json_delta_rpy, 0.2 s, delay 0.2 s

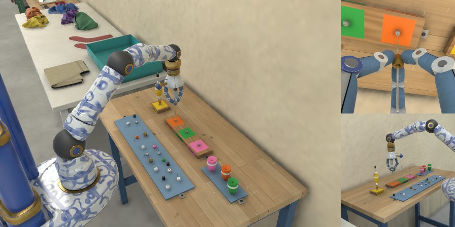R 629 40 143, 0 0 -100, 60 80 0, 10, tips 0 -13 146, 11 7 146, -11 6 146. Base. Camera -287 -910 979, 56 60 -57, 71 -71 -5

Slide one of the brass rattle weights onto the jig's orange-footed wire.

{"arm": {"position": {"x": 0.1, "y": -0.1, "z": -0.5}, "grip": 0.11, "thumb": {"thumb_x": 0.0, "thumb_y": -2.2, "thumb_z": -0.7}, "index": {"index_x": 1.6, "index_y": 1.1, "index_z": -0.5}, "middle": {"middle_x": -1.5, "middle_y": 1.4, "middle_z": -0.6}}}
